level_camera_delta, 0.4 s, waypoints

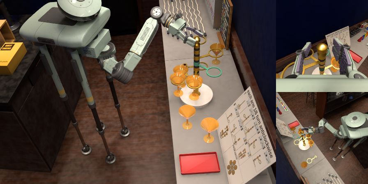R 185 922 1281, 76 31 -57, -60 0 -80, 66. Base. Camera 2209, -9 70 71, 99 12 0

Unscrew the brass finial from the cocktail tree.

R507510495500500500483
